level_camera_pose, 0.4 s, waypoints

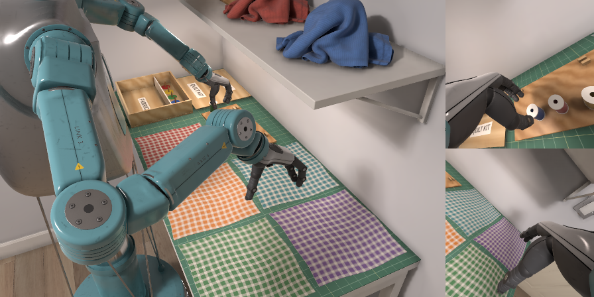R 88 557 607, 0 100 0, 91 0 41, 96, tips 15 -12 123, 21 106 124, 4 106 125. L -35 698 1234, 0 100 0, -72 0 -70, 46, tips 15 -16 124, 21 -77 126, 4 -77 125. Base. Camera 1587, -2 59 80, 100 4 0
R522639402500600500591500541096t500500500i500500500m500500500 L491674558500600500428500430046t500500500i500500500m500500500 B500500500

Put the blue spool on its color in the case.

L492685558500600500428501430046
